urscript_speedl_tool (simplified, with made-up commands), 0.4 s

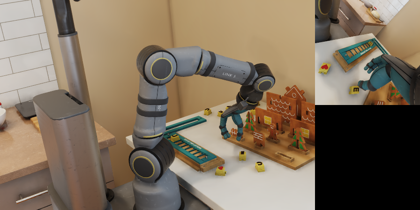R 169 540 1108, -2 99 -13, -66 9 75, 32, tips 12 17 104, 18 62 105, 3 62 105. Base. Camera 618, -4 35 94, 99 12 0

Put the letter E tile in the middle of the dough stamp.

speedl(in_tool([-0.035, -0.024, 0.031, -0.19, -0.07, 1.41]), a=5)
rq_move(151)
set_thumb([0.000, 0.000, 0.000])
set_index([0.000, 0.000, 0.000])
set_middle([0.000, 0.000, 0.000])
set_base([0.000, 0.000, 0.000])
